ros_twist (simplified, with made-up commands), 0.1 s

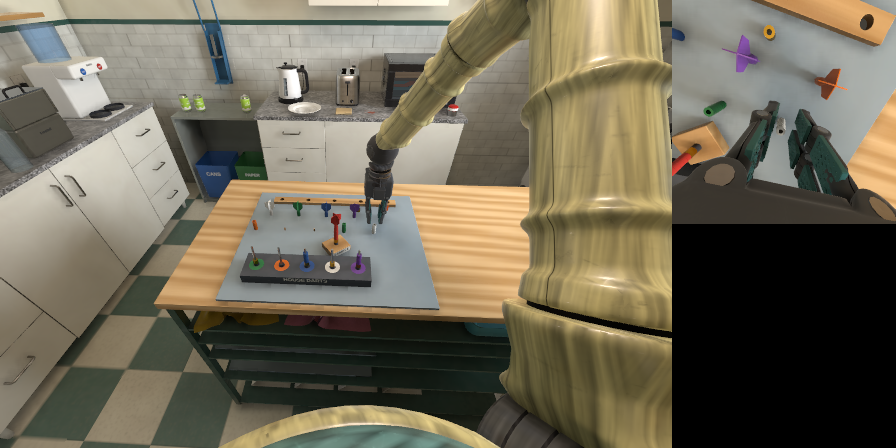R 718 -415 72, 0 0 -100, -42 -91 0, 24. Base. Head -23 41. Camera 128 -33 635, 70 -29 -66, -38 -92 0

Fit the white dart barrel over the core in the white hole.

twist: {linear: {x: 0.000, y: -0.002, z: -0.085}, angular: {x: 0.00, y: 0.00, z: 0.00}}
gripper: {position: 0.021}
cmd_vel: {linear: {x: 0.000, y: 0.000}, angular: {z: 0.00}}
head: {pan: 0.00, tilt: 0.00}
